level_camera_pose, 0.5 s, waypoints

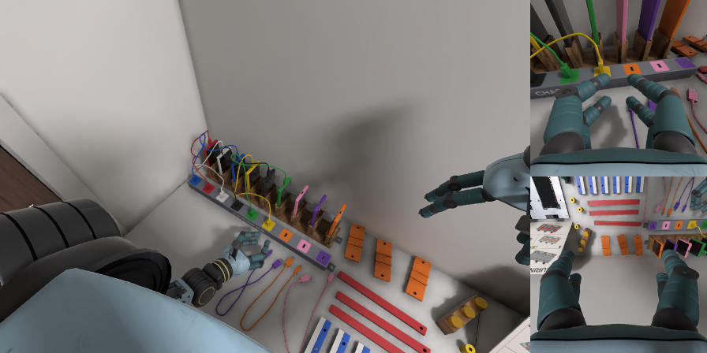R 323 346 187, 0 100 0, -82 0 57, 112, tips 19 -66 131, 19 66 131, -19 66 131, -19 -66 131. L -15 712 319, 66 36 66, 71 0 -70, 22, tips 19 19 131, 19 -19 131, -19 -19 131, -19 19 131. Base. Camera 773, 0 78 63, 100 0 0
R581586297500600500418500557112t500500500i500500500m500500500r500500500 L496678330566536566571500430022t500500500i500500500m500500500r500500500 B500500500

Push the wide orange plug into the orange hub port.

R581587297 L497678330566536566571500430022 B501403507
